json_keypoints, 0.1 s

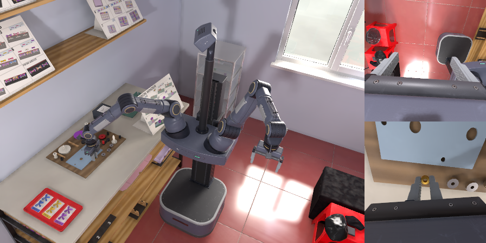R 458 -529 48, 0 0 -100, -99 -17 0, 16. L 342 464 407, 0 0 -100, 0 -100 0, 110. Base. Camera 1375 497 1441, -70 -32 -64, -45 89 4
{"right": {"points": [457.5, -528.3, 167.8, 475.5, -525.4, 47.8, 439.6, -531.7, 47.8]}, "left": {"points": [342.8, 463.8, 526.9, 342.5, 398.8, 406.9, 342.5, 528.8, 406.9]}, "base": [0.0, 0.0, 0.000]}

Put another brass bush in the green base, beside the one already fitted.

{"right": {"points": [412.9, -537.5, 186.7, 426.9, -535.3, 66.7, 398.6, -540.1, 66.7]}, "left": {"points": [342.6, 463.6, 527.0, 342.2, 398.6, 407.0, 342.2, 528.6, 407.0]}, "base": [0.1, 0.0, 0.000]}
